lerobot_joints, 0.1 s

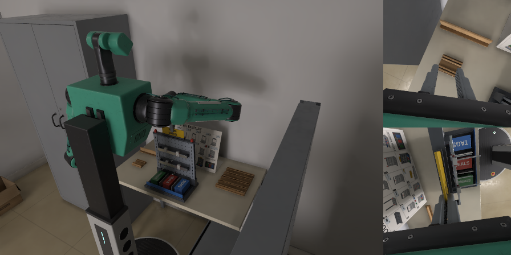R joints 74 31 -89 124 74 -92 3, 413 -67 401, 0 1 -100, -100 0 0, 3. L joints -12 15 -12 124 -7 -90 29, 430 285 230, 39 22 -89, 25 -96 -13, 32. Torso joints 923. Base. Camera -706 -856 1149, 76 44 -48, 49 -87 -4
{"right_j1.pos": 73.5, "right_j2.pos": 31.1, "right_j3.pos": -88.7, "right_j4.pos": 124.4, "right_j5.pos": 74.1, "right_j6.pos": -91.6, "right_j7.pos": 3.0, "right_grip.pos": 3, "left_j1.pos": -12.3, "left_j2.pos": 15.4, "left_j3.pos": -11.7, "left_j4.pos": 124.1, "left_j5.pos": -6.9, "left_j6.pos": -89.5, "left_j7.pos": 28.9, "left_grip.pos": 29, "t1.pos": 922.6, "forward.pos": 0.0, "left.pos": 0.0, "turn_left.pos": 0.0}

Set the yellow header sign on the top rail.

{"right_j1.pos": 73.5, "right_j2.pos": 31.0, "right_j3.pos": -88.7, "right_j4.pos": 124.3, "right_j5.pos": 74.1, "right_j6.pos": -91.6, "right_j7.pos": 3.0, "right_grip.pos": 16, "left_j1.pos": -12.3, "left_j2.pos": 15.4, "left_j3.pos": -11.7, "left_j4.pos": 124.1, "left_j5.pos": -6.9, "left_j6.pos": -89.6, "left_j7.pos": 28.9, "left_grip.pos": 29, "t1.pos": 922.5, "forward.pos": 0.0, "left.pos": 0.0, "turn_left.pos": 0.0}
